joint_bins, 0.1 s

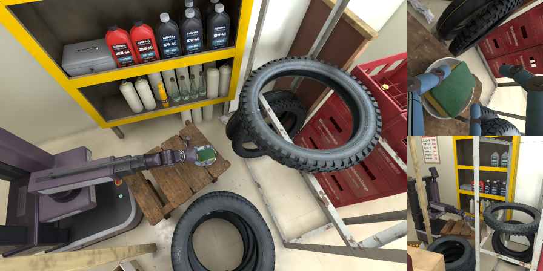R joints 8 54 46 17 -34 40, 792 -56 520, 84 6 -54, 33 -85 42, 86, tips 0 -51 147, 44 25 147, -44 26 147. Torso joints 173. Camera 650 -465 1553, 14 44 -89, 94 -34 -2

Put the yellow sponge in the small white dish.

133 124 124 141 130 114 155 128 128 128 128 128 128 128 128 128 128
